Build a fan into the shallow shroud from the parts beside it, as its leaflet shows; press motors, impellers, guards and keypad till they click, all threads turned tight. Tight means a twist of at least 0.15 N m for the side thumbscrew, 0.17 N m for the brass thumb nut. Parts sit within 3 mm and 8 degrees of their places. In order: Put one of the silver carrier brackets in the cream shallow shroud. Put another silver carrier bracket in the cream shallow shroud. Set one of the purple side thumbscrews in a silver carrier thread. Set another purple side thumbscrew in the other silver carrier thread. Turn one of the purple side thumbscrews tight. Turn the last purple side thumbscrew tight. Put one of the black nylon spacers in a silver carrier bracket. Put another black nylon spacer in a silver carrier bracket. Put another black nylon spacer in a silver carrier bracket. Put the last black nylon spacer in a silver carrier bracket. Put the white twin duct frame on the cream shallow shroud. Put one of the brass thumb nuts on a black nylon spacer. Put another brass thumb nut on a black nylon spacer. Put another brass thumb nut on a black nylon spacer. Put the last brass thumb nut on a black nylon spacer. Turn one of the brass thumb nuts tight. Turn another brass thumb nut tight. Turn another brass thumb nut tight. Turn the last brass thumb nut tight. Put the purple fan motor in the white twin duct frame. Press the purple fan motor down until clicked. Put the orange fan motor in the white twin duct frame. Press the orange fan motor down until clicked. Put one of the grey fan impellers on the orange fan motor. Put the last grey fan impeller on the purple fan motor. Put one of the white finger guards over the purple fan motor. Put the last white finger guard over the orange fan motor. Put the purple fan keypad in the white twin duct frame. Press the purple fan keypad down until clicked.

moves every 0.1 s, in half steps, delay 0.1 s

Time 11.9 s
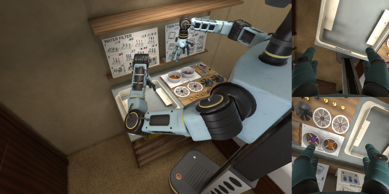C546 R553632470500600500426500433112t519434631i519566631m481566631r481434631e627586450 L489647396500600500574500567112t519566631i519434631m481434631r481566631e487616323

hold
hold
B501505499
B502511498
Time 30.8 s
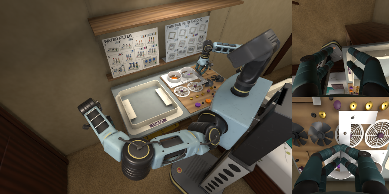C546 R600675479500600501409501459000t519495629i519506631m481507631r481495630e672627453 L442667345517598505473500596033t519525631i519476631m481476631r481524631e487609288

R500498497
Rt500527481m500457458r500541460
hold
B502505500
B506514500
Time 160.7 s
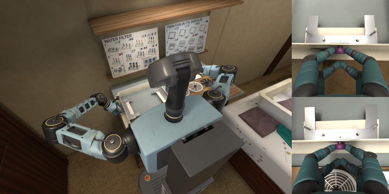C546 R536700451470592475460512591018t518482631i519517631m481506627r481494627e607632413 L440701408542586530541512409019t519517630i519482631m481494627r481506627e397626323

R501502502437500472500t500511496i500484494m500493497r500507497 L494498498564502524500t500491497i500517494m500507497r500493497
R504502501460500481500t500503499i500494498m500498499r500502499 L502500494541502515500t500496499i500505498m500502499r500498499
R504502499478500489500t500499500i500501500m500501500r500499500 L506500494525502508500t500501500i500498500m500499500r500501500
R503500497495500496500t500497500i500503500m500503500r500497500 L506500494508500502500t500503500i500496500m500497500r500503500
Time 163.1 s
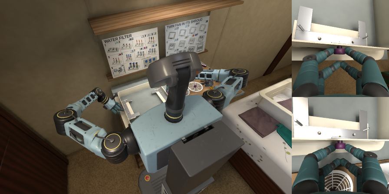C546 R537700451458590504462478590019t518482631i519517631m481506627r481494627e619631403 L440701408554584504540479411019t519515630i519480631m481494627r481506627e401628334

R494496506402498457500 L504494495599502539500t500489496i500520492m500507497r500493497e471488397
R497500503419500465500 L501496496582502532500t500490496i500519493m500506497r500494497
R499502502437500472500 L501496498564502522500t500491497i500516494m500504498r500497498
R502500501460500481500 L502496499541502515500t500492497i500514495m500502499r500498499
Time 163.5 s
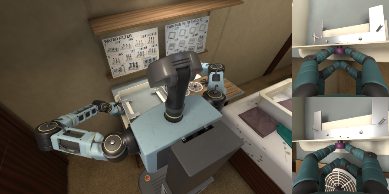C546 R537700451480585452463539584019t518482631i519517630m481506627r481494627e595634419 L440701409533579551537539416019t519516630i519480631m481494627r481506627e396625316

R504500499476500489500 L503500497525502508500t500493498i500513496m500501500r500499500
hold
R503500497 L501500496t500492497i500514495m500502499r500498499
L501498496502500501500i500512496m500502499
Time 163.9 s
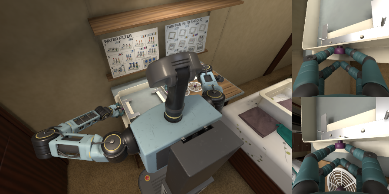C546 R537700451487576436467557575019t518482630i519517631m481506627r481494627e582637422 L440701409529570565533557425020t519517631i519481631m481493628r481507628e395628311

L501498496t500493498i500510497m500500499r500500499
Lm500499500r500501500
Li500511496m500501500r500499500
Lt500491497i500512495m500502499r500498499
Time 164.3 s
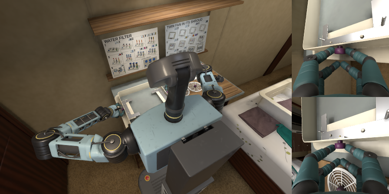C546 R537700451487576436467557575019t518482631i519517630m481506627r481494627e582637422 L440701409528570566533557425020t519517631i519481631m481492628r481508628e395629311

R501498498502500501500t500507498i500489497m500495498r500505498 L499496498498500499500t500495499i500506498m500501500r500499500
R497498497506500502500t500501500i500501500m500501500r500501500 L497494497494500498500t500500499i500499500m500499500r500501500
R495496494519500508500t500498500i500502500m500502500r500498500 L499492498481500492500t500502500i500498500m500497500r500503500
R496492493539500516500t500496500i500504500m500504500r500496500 L505490497463500484500t500504500i500495500m500495500r500505500e506480535
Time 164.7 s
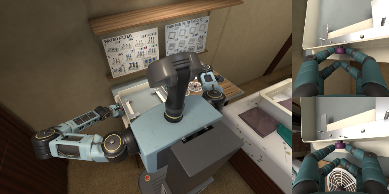C546 R537700451487577438467556576021t518481631i519519631m481507628r481494628e583637422 L439701409529571564533556424023t519519631i519480631m481492628r481508628e395628311

R497490489565500528500t500496500i500504500m500504500r500495500 L507490498435500474500t500505500i500495500m500491501r500509501
R500488487593502539500 L511494499407500461500t500505500i500498500m500490502r500510502
R500492485612502549500t500500499i500501500m500507501r500493501 L511496499386500448500t500502500m500491503r500509503
R502494488623500555500t501500500m500509502r500491502 L508496500377500443500m500493502r500507502
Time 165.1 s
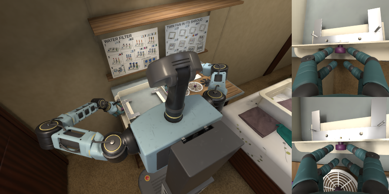C546 R536700450473592471461517590029t518477631i519523631m481511628r481489628e601632417 L439701409540585534540517410032t519524631i519476631m481483629r481517629e396625319

R504496489616498552500m500509503r500491503 L502496501385500446500t500499500
R504500493599498545500m500507502r500493502 L498500499403500455500m500497501r500503501
R504502495572498533500t500504500i500495500m500499502r500501502 L499504498430500468500t500495500i500506500m500504501r500496501
R501502496544498522500 L499506496456500480500t500495500
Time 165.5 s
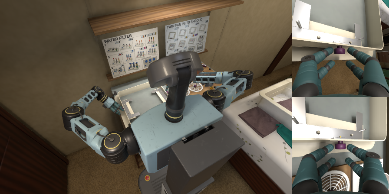C546 R536700451448580529466449579029t519478631i519522631m481520630r481480630e624631397 L440700408566573481534449421031t519523631i519477631m481478631r481522631e407632344

R501502496522498511500t500504500i500495500 Lt500495500i500506500m500505500r500495500
R499500496505498504500t499500500i500499500m500499500r500501500 L499502496494500498500t500499500i500503499m500502499r500498499
R499496496490500497500t500505498i500491497m500492497r500508497 L499500496510500507500t500496498i500509496m500508497r500492497
R497494495473500487500t500510496i500483493m500485493r500515493 L501498496527500515500t500491496i500517493m500515494r500485494
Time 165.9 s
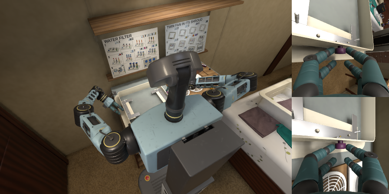C546 R536700451442572538469437571023t518481631i519520631m481517631r481483631e628631392 L440701408570566472531437429022t519519631i519481632m481483631r481517631e415638352

R497492497452500479500t500513495i500479491m500481492r500519492 L503494497547498523500t500487495i500521491m500518492r500482492e437452432
R496490499432500471500m500487494r500513494 L506492495568498529500i500519492
R496490501414500465500t500514495i500479491m500491496r500509496e421502593 L506490495586500535500t500487496i500521492m500509496r500491496
R495490503402500459500i500480492e388498612 L506490494598500541500r500491496
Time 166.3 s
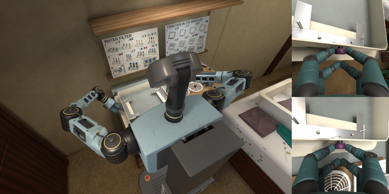C546 R536700451453587516463464586019t518482630i519517630m481506627r481494627e624631397 L440701408560580493538464415019t519517630i519482631m481494627r481506627e406631342

R494492505398498458500 L506490494604502543500
R496496505400498459500 L506494494602502542500i500522491
R499498504411500462500 L501496496590502534500
R499500502426500469500 L490496499573502527500i500521491m500508496r500492496
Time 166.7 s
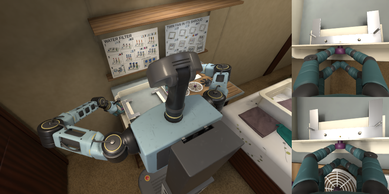C546 R537700451475589462461526588019t518482630i519518631m481506627r481494627e604632415 L440701409537583542539527412019t519517630i519482631m481494627r481506627e397625321

R500500500449500476500t500507498i500489496m500496498r500504498 L485494500553502518500t500494498i500511496m500504498r500496498
R502502501469500486500t500499500i500499500m500500499r500500499 L488494498534502512500t500499500i500499500m500501500r500499500
R502500499t500497500i500502500m500502500r500498500 L495496494t500502500i500498500m500498500r500502500
R503500497501500498500t500496500i500504500m500504500r500496500 L506498494502500501500t500503499i500495500m500496500r500504500
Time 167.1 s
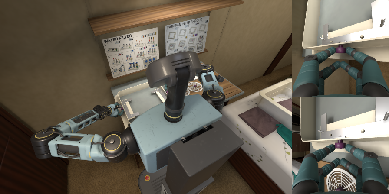C546 R536700451486577437466556576021t519481631i519519631m481507627r481493627e585636422 L438700410529570565533556424021t519519631i519482631m481493627r481507627e395627311

R500498494517500505500t500497500i500504500 L514500496483500493500t500505499i500494500m500490501r500510501
R498494493540500514500t500499500 L520498498461500484500t500503500i500496500m500488503r500512503e507482544
R498492493565500526500i500501500m500508502r500492502 L515498498433498473500m500489503r500511503
R499488489593500539500t500500501m500510503r500490503 L511496497405500460500r500508502
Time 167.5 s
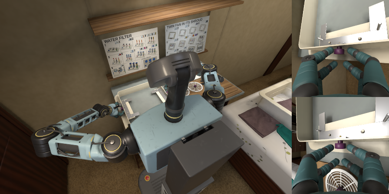C546 R536700450483583447464545582028t519478631i519522631m481510627r481490627e589635421 L439700409532576556536545418030t519523630i519477631m481484629r481516629e395626312

R502492488612500549500t500499500m500510503r500490503 L509496499388500451500m500495501
R504494489623500555500t500499500m500507502r500493502 L506496500377502443500i500501500m500497501r500503501
R505496489618500553500i500501500r500495502 L504498501385502446500
R504500493599498545500m500503501 L501502502403500455500i500503499
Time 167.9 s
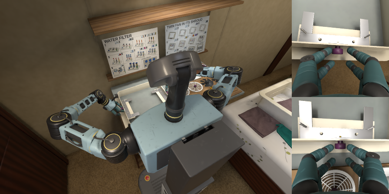C546 R536700451459591505461478589029t519477631i519522631m481521630r481479630e616631407 L440701408555583503540477411032t519523631i519474632m481478631r481522631e400627331

R504500495571498534500t500504500i500496500m500497501r500503501 L500504500430500468500t500496500i500502499m500505500r500496500
R502502494544498522500m500497501 L501504498456500480500m500505500r500495500
R501500496521498513500t500504500m500496500r500505500 Lm500505500r500495500
R499500496505498504500t500499500m500499500r500501500 L502502494494500500500t500496500m500503500r500496500
